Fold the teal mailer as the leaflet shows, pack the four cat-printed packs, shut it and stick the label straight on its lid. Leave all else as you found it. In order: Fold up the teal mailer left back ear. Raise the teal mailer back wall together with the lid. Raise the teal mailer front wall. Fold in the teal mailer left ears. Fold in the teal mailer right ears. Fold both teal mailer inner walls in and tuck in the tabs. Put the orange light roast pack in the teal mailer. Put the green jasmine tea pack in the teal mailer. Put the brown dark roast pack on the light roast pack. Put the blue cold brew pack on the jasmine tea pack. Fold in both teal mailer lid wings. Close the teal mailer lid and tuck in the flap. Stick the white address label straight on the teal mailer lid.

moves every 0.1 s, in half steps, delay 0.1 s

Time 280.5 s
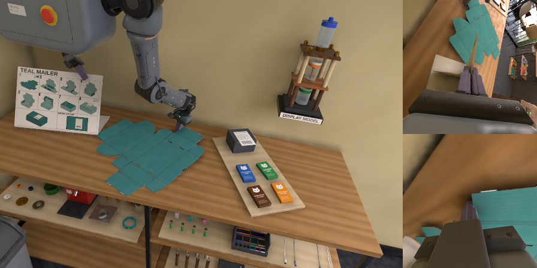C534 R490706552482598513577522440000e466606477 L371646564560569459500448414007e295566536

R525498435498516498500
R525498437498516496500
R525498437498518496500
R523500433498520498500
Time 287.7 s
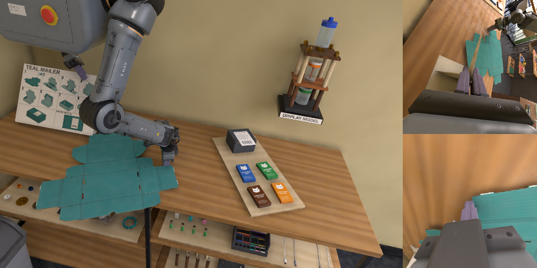C534 R482706482495598521522521405000e442599412 L370646563560567456497447415010e296566537

hold
hold
hold
hold
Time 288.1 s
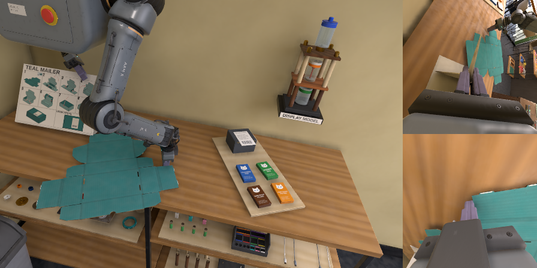C534 R482706482495598521522521405000e442599412 L370646564560567457497448415010e296566536

hold
hold
hold
hold
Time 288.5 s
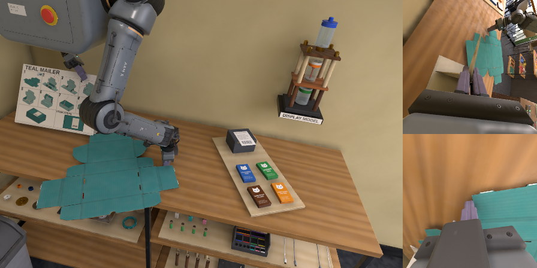C534 R482706482495598521522521405000e442599412 L370646564560567457497448415010e296566536

hold
hold
hold
hold
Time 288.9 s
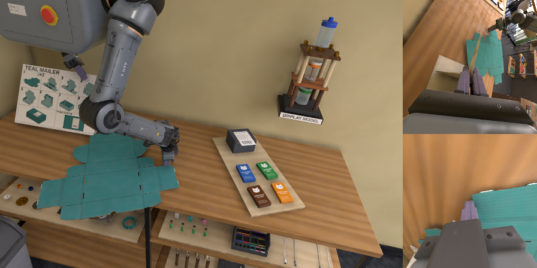C534 R482706482495598521522521405000e442599412 L370647564560568457497448415010e296566536

hold
hold
hold
hold
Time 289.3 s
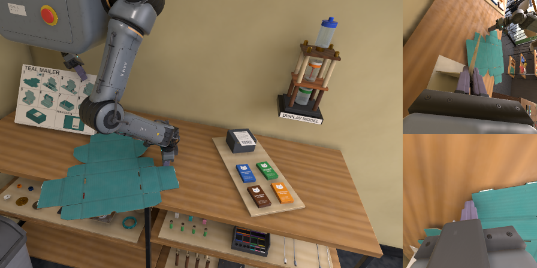C534 R482706482495598521522521405000e442599412 L370647564560568457497448415010e296566536

hold
hold
hold
hold
